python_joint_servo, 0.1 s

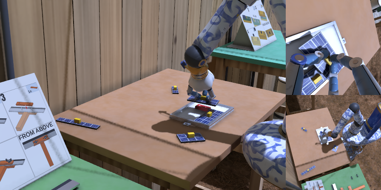R joints -4 23 15 126 116 -56 25, 450 -57 79, 17 -64 -74, -77 -56 30, 9, tips 0 -20 146, 1 0 143, -15 9 146. Torso joints 519. Camera -203 1169 592, 57 -74 -36, -79 -62 2
arm.servo_j([-0.066, 0.410, 0.257, 2.204, 2.032, -0.970, 0.430])
arm.gripper.move(0.009)
arm.move_thumb(0.000, -0.020, 0.146)
arm.move_index(0.001, 0.000, 0.143)
arm.move_middle(-0.015, 0.009, 0.146)
torso.move(0.519)

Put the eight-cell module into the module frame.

arm.servo_j([-0.004, 0.431, 0.204, 2.194, 2.056, -0.963, 0.451])
arm.gripper.move(0.000)
arm.move_thumb(0.000, -0.009, 0.141)
arm.move_index(-0.001, -0.001, 0.142)
arm.move_middle(-0.004, -0.004, 0.139)
